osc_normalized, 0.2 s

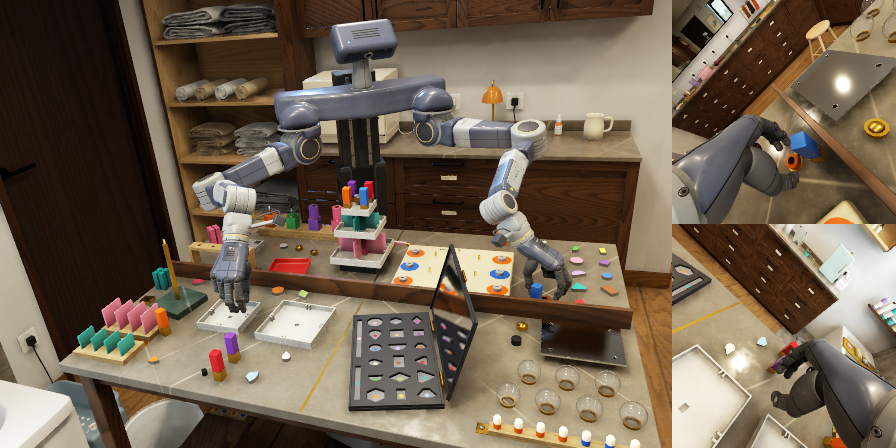R 584 -419 112, 1 0 -100, 94 -34 1, 26, tips 15 26 124, 23 67 126, 6 67 125, -10 40 66, -22 39 60. L 624 301 31, 3 3 -100, -63 -77 -4, 40, tips 15 -19 125, 24 -75 126, 6 -74 125, -10 -40 66, -22 -39 60. Base. Camera 1659 -311 752, -91 11 -40, 15 98 -9

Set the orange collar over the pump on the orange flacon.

[0.000, 0.000, 0.000, 0.000, 0.000, 0.000, 0.46, 0.000, 0.000, 0.000, 0.000, 0.000, 0.000, 0.000, 0.000, 0.000, 0.000, 0.000, 0.000, 0.000, 0.000, 0.000, -0.007, -0.006, -0.065, 0.000, 0.000, 0.000, 0.41, 0.000, -0.018, 0.000, 0.000, 0.031, 0.000, 0.000, 0.016, 0.000, 0.000, 0.000, 0.000, 0.000, 0.000, 0.000, 0.000, 0.000, 0.000]
